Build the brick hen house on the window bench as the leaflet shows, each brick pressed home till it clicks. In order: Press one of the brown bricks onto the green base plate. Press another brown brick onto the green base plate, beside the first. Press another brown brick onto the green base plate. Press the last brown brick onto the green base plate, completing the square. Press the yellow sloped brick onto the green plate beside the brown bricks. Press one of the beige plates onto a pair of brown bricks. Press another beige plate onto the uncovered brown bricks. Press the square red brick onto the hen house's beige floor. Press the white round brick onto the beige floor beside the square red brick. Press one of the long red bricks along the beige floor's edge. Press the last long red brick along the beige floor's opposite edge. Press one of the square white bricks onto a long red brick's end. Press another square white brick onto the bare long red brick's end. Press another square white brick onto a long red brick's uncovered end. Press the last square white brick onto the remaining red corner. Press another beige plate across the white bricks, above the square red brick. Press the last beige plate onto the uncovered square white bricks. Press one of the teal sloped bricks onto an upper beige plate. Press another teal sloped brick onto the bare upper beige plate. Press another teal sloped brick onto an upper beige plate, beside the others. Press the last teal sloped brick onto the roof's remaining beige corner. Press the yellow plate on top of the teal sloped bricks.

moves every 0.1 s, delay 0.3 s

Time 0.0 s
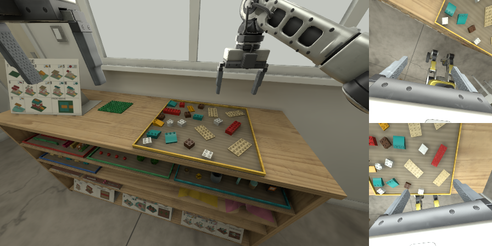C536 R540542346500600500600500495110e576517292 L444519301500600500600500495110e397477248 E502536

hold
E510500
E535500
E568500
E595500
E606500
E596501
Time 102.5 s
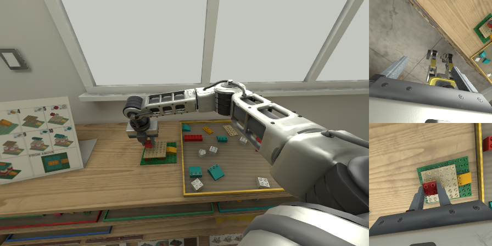C535 R455601347498597525600500507031e527538329 L408519257500600500584500554110e401477186 E467535

hold
hold
R500500500
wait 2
R500503500
R501506499
R501507499499501499500
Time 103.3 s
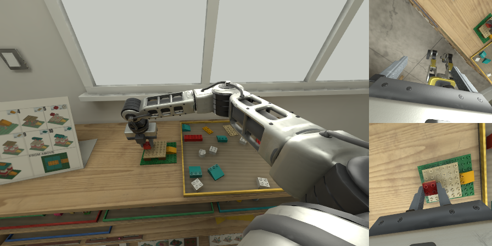C535 R454602346498597525600500507031e527538329 L408519257500600500584500554110e401477186 E467535

R501505500
R501503499500500500500
hold
R501501501
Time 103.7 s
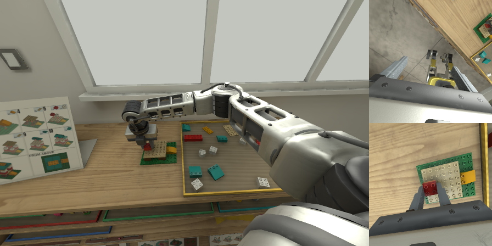C535 R455604346499597525600499506031e526540329 L408519257500600500584500554110e401477186 E467535

hold
R499501502
R497501501
R498501499
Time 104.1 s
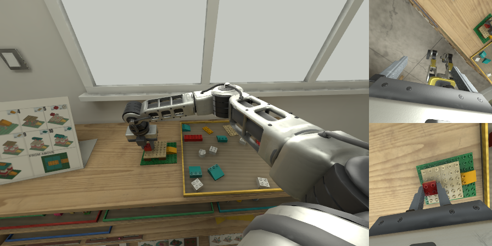C535 R455605346499597525600500506031e527540329 L408519257500600500584500554110e401477186 E467535

R499501497
R501501498
R502502499
R502504501
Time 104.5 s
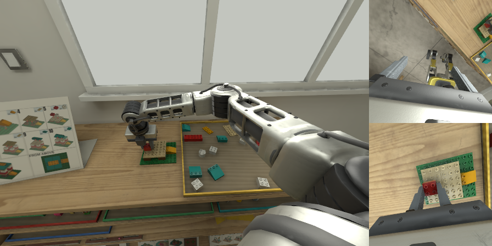C535 R454605346499597525600500506031e526540329 L408519257500600500584500554110e401477186 E467535

R501507501
R501510501
R501512501
R501510501
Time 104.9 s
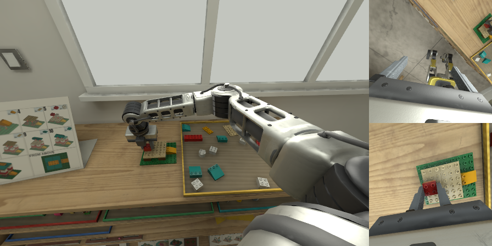C535 R454605346498597525600500506031e526540329 L408519257500600500584500554110e401477187 E467535

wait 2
R501506501
R501502501
R501499501
R501497501
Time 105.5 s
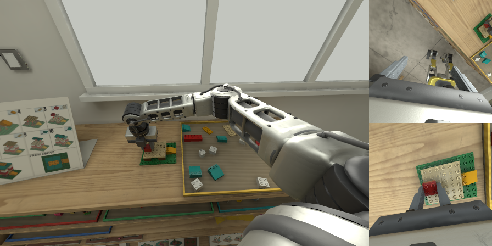C535 R454606346498597525600500506031e526540330 L408519257500600500584500554110e401477187 E467535

hold
hold
hold
hold
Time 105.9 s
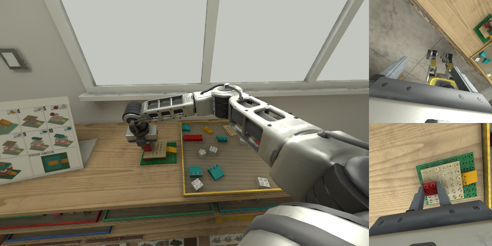C535 R455605346499597525600500506031e526540329 L408519257500600500584500554110e401477186 E467535

hold
R500501500
R500502500500500500514
R500502500500500500512
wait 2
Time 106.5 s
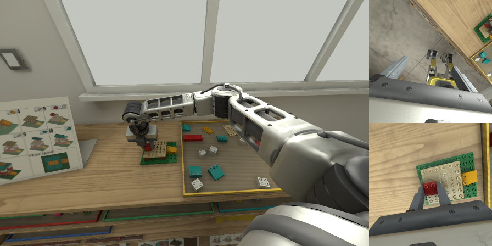C535 R454605346499597525600500506044e526540329 L408519257500600500584500554110e401477186 E467535

hold
hold
R500492500
R502483500
R511477500499501500500
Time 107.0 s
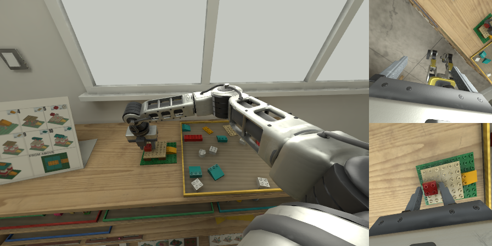C535 R454606346499597525600500506043e526540329 L408519257500600500584500554110e401477186 E467535

R523477499498503500506
R537485499497506500500
R548494498495509500500
R553502498493510500500
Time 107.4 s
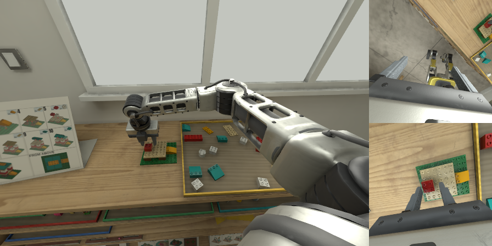C535 R460597346499597524600500504049e532536330 L408519257500600500584500554110e401477186 E467535

R553505497493511500500
R553508497493512500500
R553509497492512500500
R552508497492511501500
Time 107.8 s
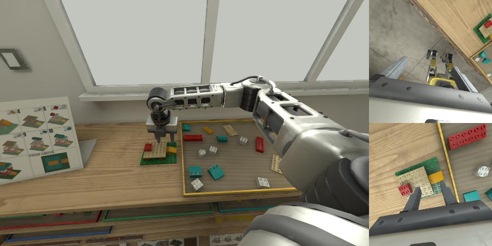C535 R481596345501599515599500489049e552536330 L408519257500600500584500554110e401477186 E467535

R550507497494510501500
R544506498495509501500
R536507498496507501500
R525509499497504500500
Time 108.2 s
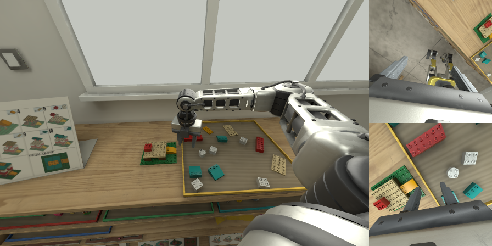C535 R504600343501600505596500473049e573538323 L408519257500600500584500554110e401477186 E467535

R515509500498503500500
R507506500
hold
hold
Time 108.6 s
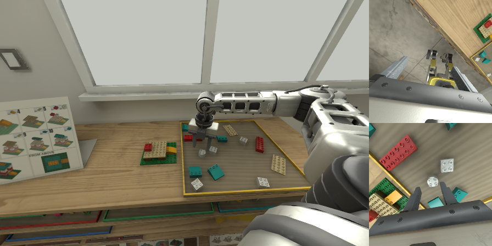C535 R516603343500600500594500465049e583538318 L408519257500600500584500554110e401477186 E467535

R500500500
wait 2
R500507500500501500500
R500514499
R501517499500501500500e499500501
R501515500
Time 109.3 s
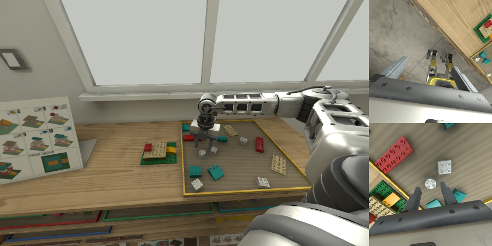C535 R516604343500600500594500465049e583539317 L408519257500600500584500554110e401477186 E467535

R500512501
R499509500
R499504500
R500501500
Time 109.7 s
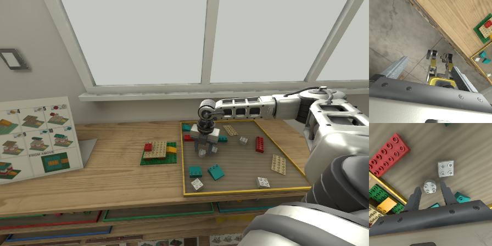C535 R517611342500600500593500464049e582539318 L408519257500600500584500554110e401477186 E467535

hold
R500500500500500500460
R500500499500500500460
R500500499500500500460
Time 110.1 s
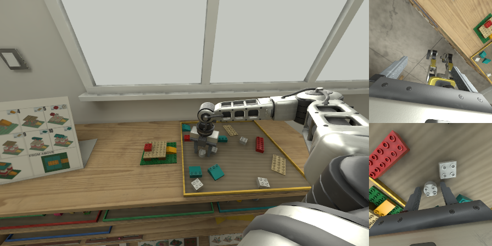C535 R517612343500600500593500464049e582540318 L408519257500600500584500554110e401477186 E467535

hold
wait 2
R500492500
R498482501
R490475501500498500500
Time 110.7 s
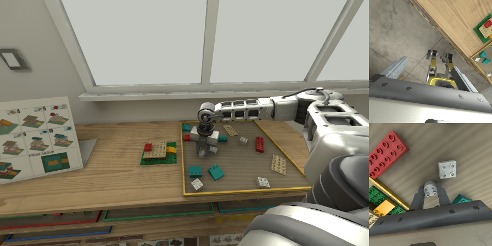C535 R517612342500600500593500464030e582540318 L408519257500600500584500554110e401477186 E467535

R479474502500496500500
R464480503500492500500
R453487504500489500500
R448488504500486500500
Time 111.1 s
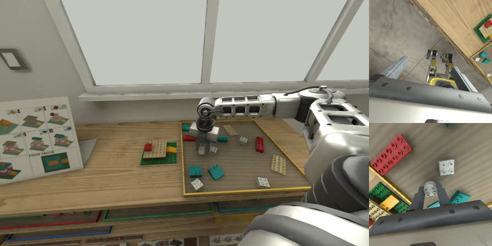C535 R513604343500600500594500466030e579538320 L408519257500600500584500554110e401477186 E467535

R448487504500485500500
R448491504500485500500
R449496503500486500500
R454500503500489501500
